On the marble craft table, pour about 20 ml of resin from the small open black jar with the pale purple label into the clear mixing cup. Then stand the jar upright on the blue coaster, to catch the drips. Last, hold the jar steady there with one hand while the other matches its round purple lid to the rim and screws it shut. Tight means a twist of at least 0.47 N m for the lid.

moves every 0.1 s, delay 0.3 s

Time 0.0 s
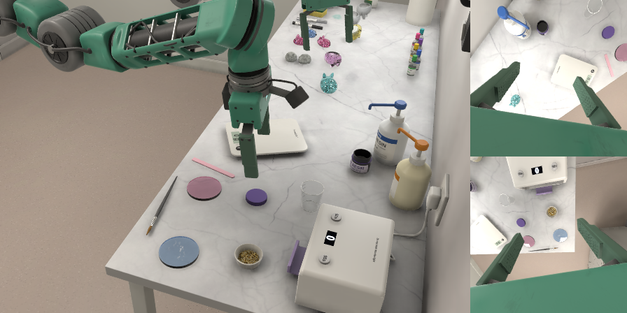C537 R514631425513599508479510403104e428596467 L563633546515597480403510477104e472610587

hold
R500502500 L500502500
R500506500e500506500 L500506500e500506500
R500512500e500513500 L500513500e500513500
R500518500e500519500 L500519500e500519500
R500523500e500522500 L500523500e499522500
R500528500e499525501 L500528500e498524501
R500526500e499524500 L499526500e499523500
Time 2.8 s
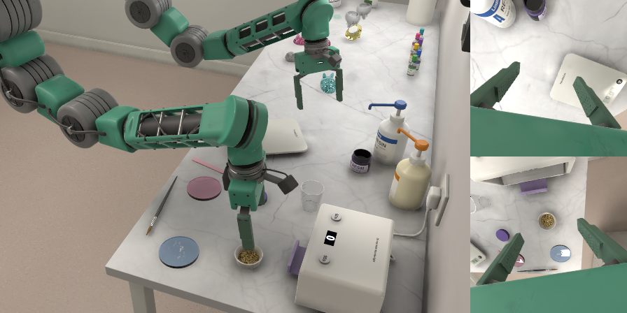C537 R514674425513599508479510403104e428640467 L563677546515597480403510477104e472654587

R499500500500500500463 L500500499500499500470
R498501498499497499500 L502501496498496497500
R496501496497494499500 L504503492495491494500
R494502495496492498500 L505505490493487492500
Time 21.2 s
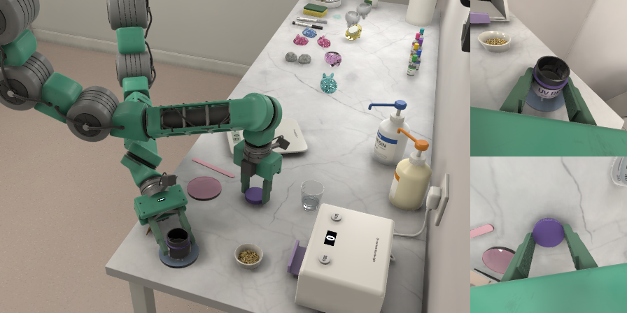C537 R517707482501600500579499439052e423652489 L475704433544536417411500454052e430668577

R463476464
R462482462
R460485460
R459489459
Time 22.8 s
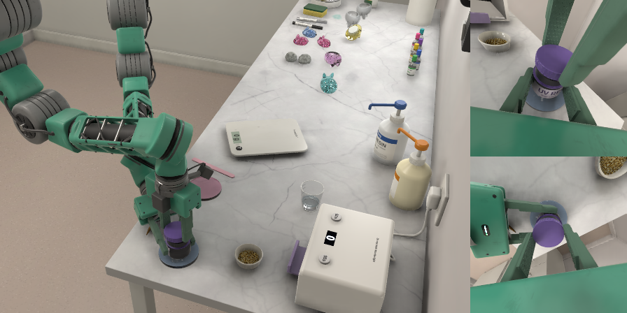C537 R473695436500600500579500439052e395652486 L475704433544536417411500453052e430668577

R500502501
R500504501
R500505501
R501504500
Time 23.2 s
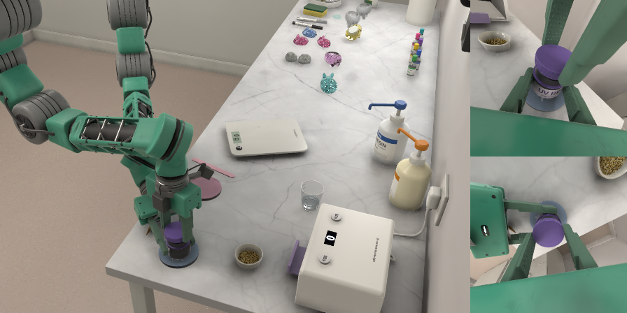C537 R473695436500600500579500439052e395652486 L475704433544536417411500453052e430668577

R501504500
R500505500
hold
hold
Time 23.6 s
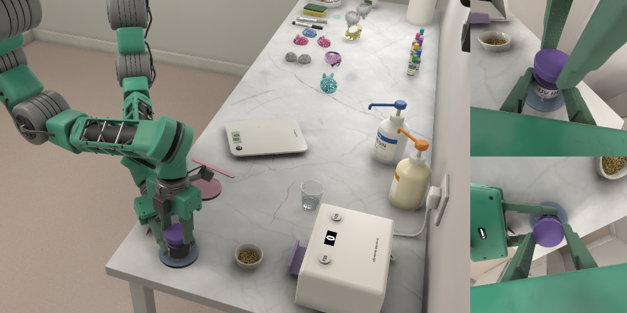C537 R473697437500600500579500439052e395652486 L475704433544536417411500453052e430668577

hold
R500501500500502500500
R500501500500511500500
R500502500500523500500
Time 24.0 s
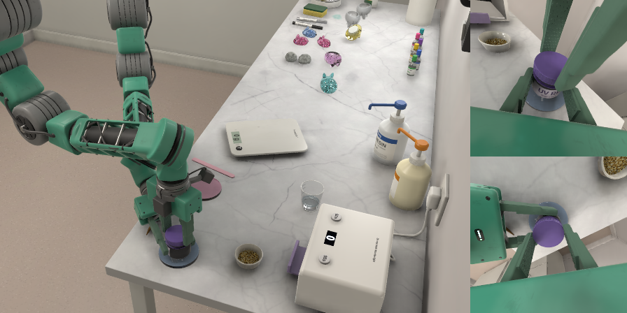C537 R473698437500600500579500439052e395653486 L475704433544536417411500453052e430668577

R500502500500536500500
R500501500500546500500
R500501500500550500500
R500501500500551499500
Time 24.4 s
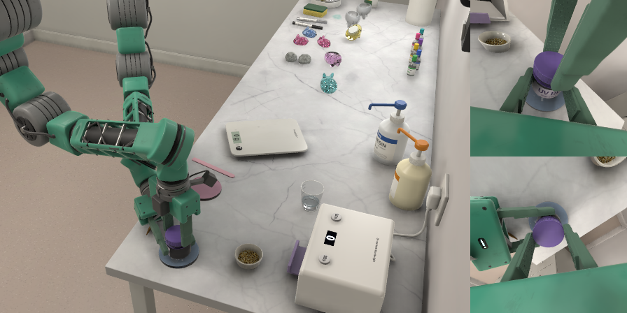C537 R473698437500600500564500423052e395653486 L475704433544536417411500453052e430668577

R500501500500551500500
R500501500500551500500
R500501500500550500500
R500501500500550500500
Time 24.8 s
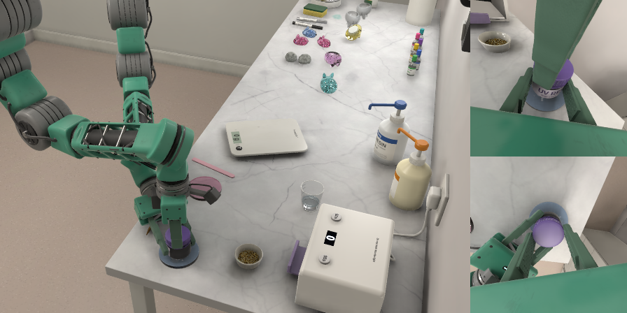C537 R473698437500600500500500400052e395656486 L475704433544536417411501453052e430668577

R500501500500550500500
R500501500500550500500
R500501500500550500500
R500502500500551500500
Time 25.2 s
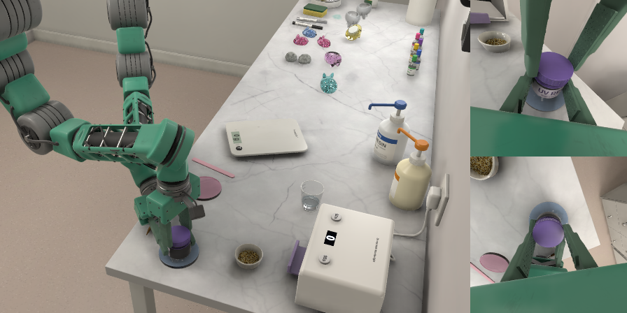C537 R473698437500600500434500425052e396659485 L475704433544536417411500454052e430668577

R500501499499551500500
R499501499500551500500
R499501499500551500500
R499501499500550500500
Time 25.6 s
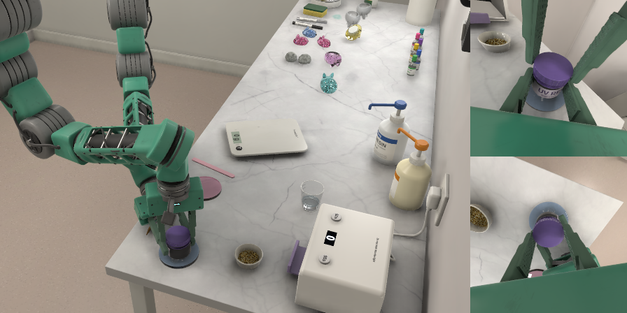C537 R474698437500600500401500486052e397661485 L475704433544536417411500454052e430668577

R500501500499550500500
R500502500500550501500
R500502500500551500500
R499501500500551500500
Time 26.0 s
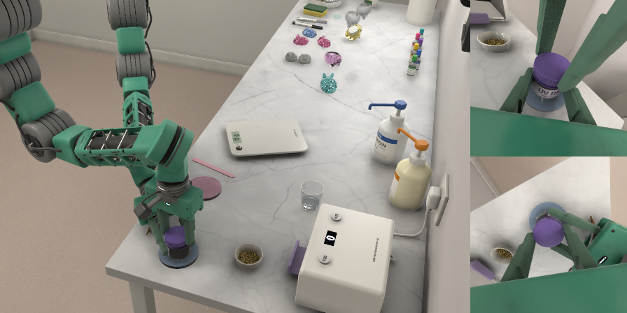C537 R474698437500600500416500554052e397664485 L475704433543536417411501454052e430668577

R499501500500550500500
R499501500500551500500
R499501500500550501500
R499502500500545501500
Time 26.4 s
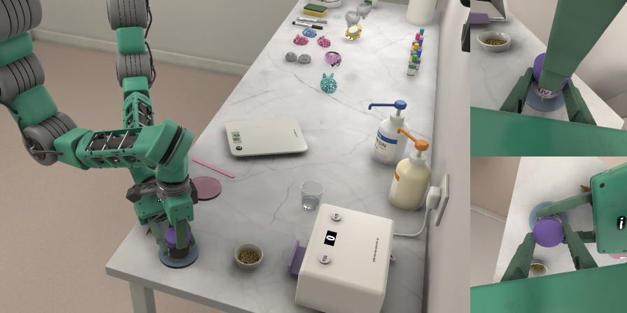C537 R474698437500600500472500596052e398666484 L475704433543536417411500454052e430668577

R499502500500538500500
R499502500500530500500
R499501500500523500500
R500502501500516500500
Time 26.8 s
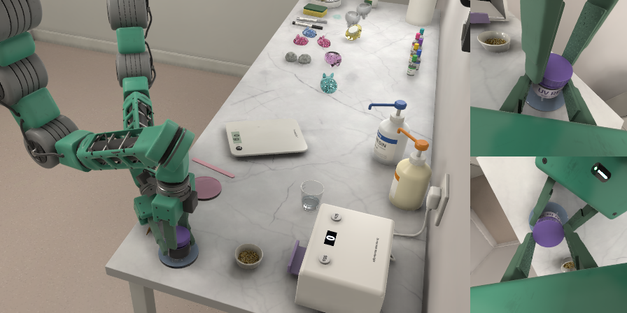C537 R474698437500600500537500593052e398667484 L475704433543536417411500454052e430668577

R500501501500511500500
R500502501500507500500
R499501501500506500500
hold
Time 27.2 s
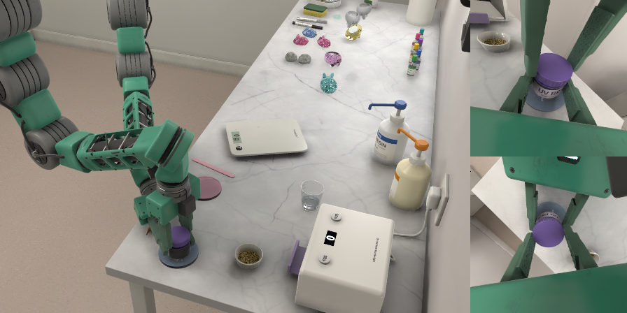C537 R474698436500600500562500578052e398668484 L475704433543536417411500454052e430668577

hold
R500500500500500500500 L500500500500500500500
hold
hold
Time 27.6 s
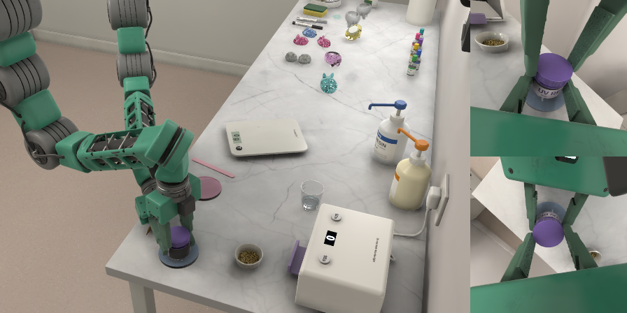C537 R474698436500600500564500576052e398668484 L475704433541535416410500456052e430669578

hold
hold
R500500500500503500500
R500500500500505500500
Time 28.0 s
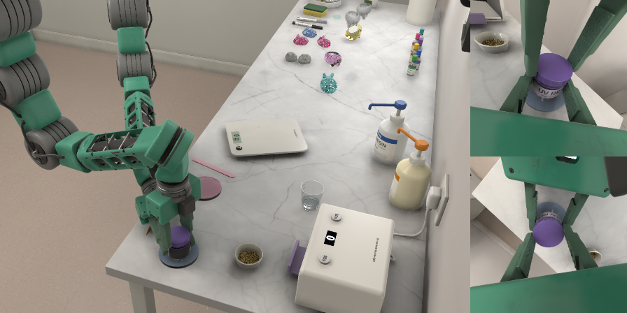C537 R474698436500600500564500577052e398668484 L475704433541535416410500457052e430669578

R500500501500505500500
R500500501 L500500501
hold
hold
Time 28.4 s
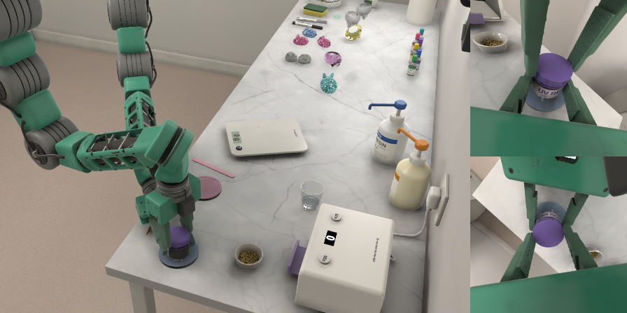C537 R473698436500600500566500575052e398668484 L475704433539535415409500458052e430669578

hold
L500500500500500500500
hold
hold
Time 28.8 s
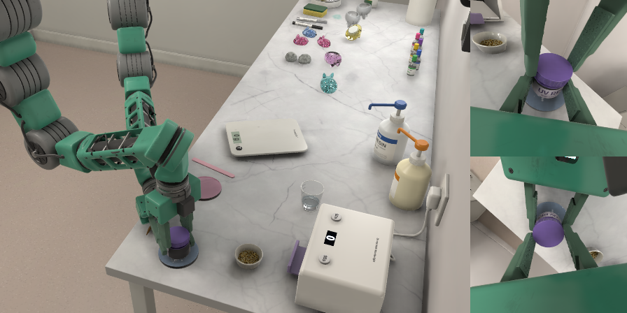C537 R473698436500600499566500575052e398668484 L475704433539535415409500458052e430669578

hold
R501500501500502500511
hold
hold
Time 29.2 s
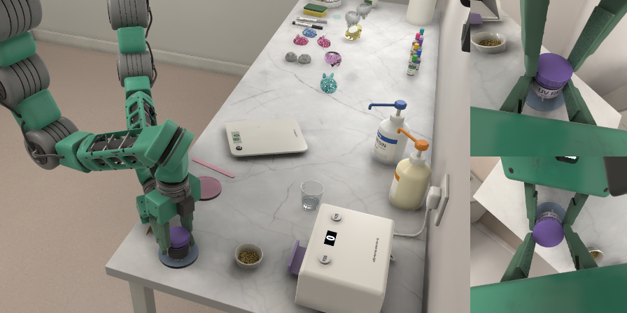C537 R473698436500600499567500574052e398668484 L475704433538535414409500459052e430669578

hold
hold
hold
L500500500500500500520
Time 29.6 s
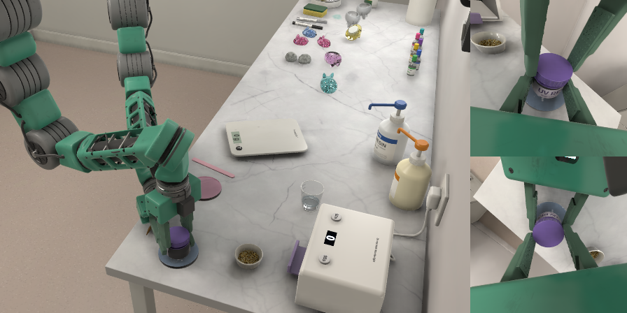C537 R473698436500600499567501574052e398668484 L475704433538535414409500460052e430669578

R500492500
R500483500
R500474500
R500470500
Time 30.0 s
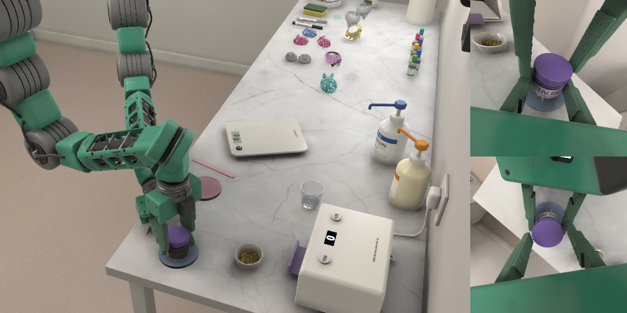C537 R474698437500600499568500573063e398668484 L475704433539535415409500458052e430669578

R499470500
R500473500
R501476499
R501481500
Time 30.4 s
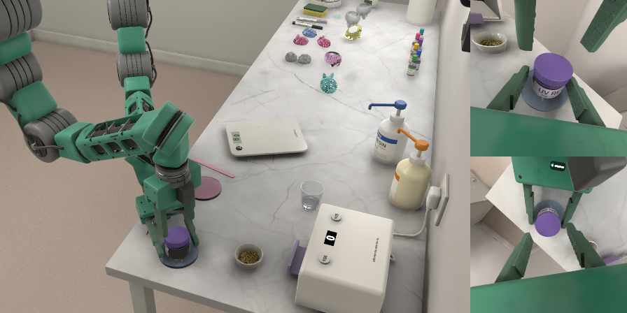C537 R473688437500600499568501573063e400663483 L475704433539535415409500458072e430669578

R500488500 L498498506500498500500
L494495514500497500500
L490492521
L487489525
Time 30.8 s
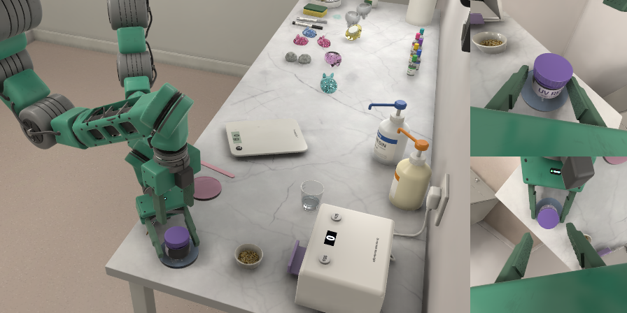C537 R473679437500600499568500573063e400653483 L475704433539535415409500458072e430669578

L487489526
L488490523
L491492518
L492493515
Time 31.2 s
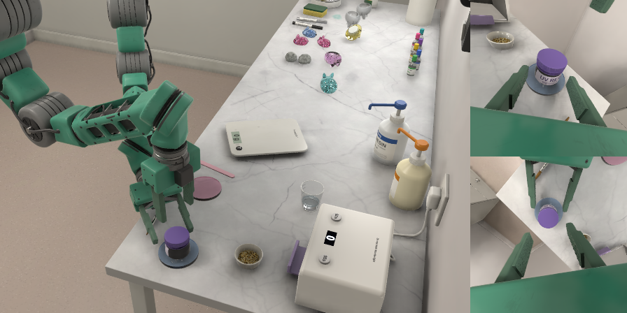C537 R473678436500600499568500573063e400652483 L470701442541535416410500456072e428671586

L495496509
L498498504
hold
hold
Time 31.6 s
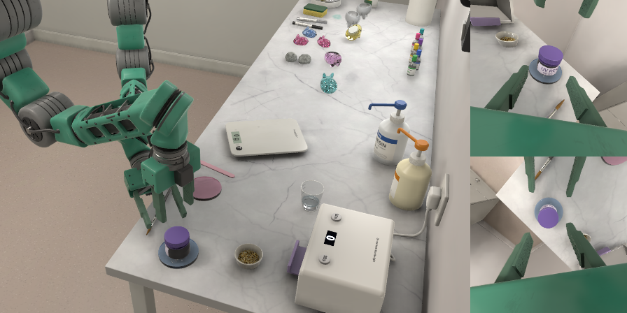C537 R473678436500600499568500573063e400652483 L466697449541535416410500456072e426672595

hold
hold
hold
hold
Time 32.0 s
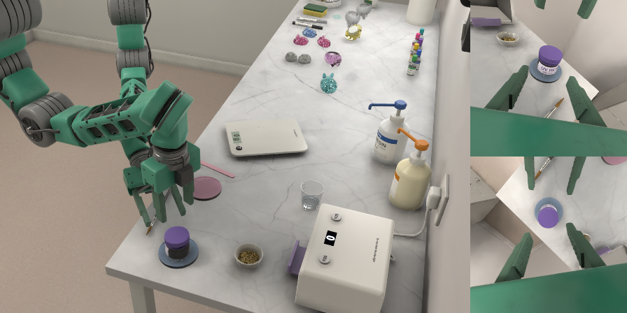C537 R473678436500600499568500573063e400652483 L466697449541535416410500456072e426672596

hold
hold
hold
hold
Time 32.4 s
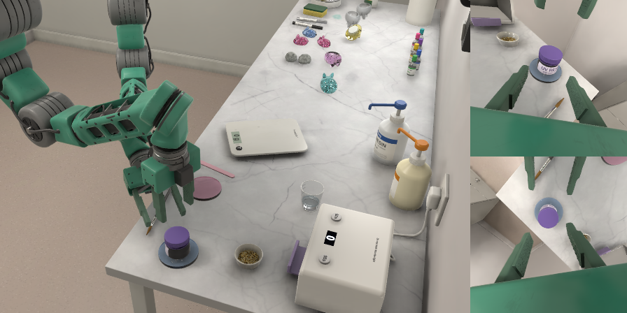C537 R473678437500600499568500573063e400652483 L466697449541535416410500456072e426672596

hold
hold
hold
hold
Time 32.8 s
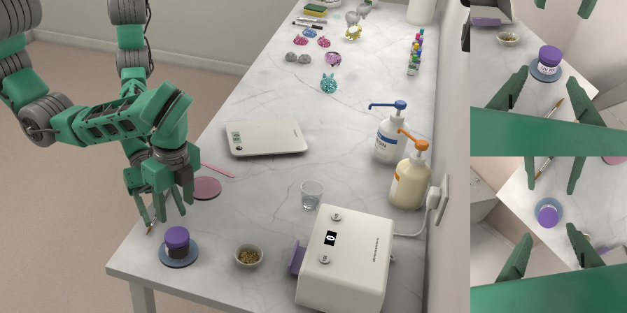C537 R473678437500600499568500573063e400652483 L466697449541535416410500456072e426672596

hold
hold
hold
hold
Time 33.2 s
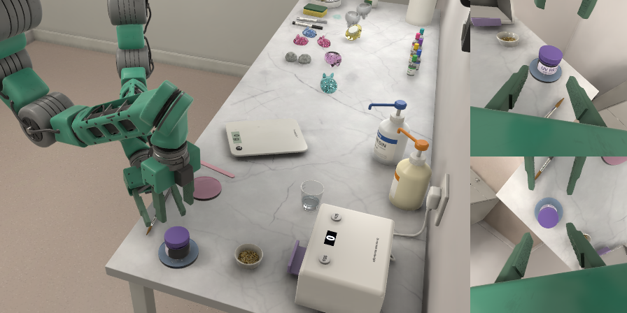C537 R473678437500600499568500573063e400652483 L466697449541535416410500456072e426672596

done
